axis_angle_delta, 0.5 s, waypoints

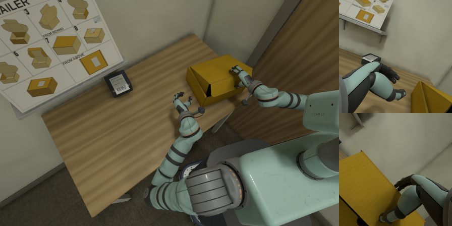R 473 -119 190, 57 7 -82, 81 14 57, 69, tips 13 -2 104, 18 79 105, 3 79 105. L 435 144 195, 64 -65 -41, -71 -71 0, 26, tips 13 -20 105, 18 -59 106, 4 -59 105. Base. Camera 66 353 897, 40 -14 -91, -28 -96 3

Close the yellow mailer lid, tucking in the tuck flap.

right position: 0.5 0.0 -0.2; rotation: 0.13 -0.99 0.00 7.6; gripper: 6.1; thumb: 0.0 0.5 0.0; index: 0.0 -0.4 0.0; middle: 0.0 -0.2 0.0
left position: 0.0 0.0 0.0; gripper: 2.7; thumb: 0.0 0.0 0.0; index: 0.0 -0.1 0.0; middle: 0.0 0.0 0.0
base: 0.0 0.0 0.0
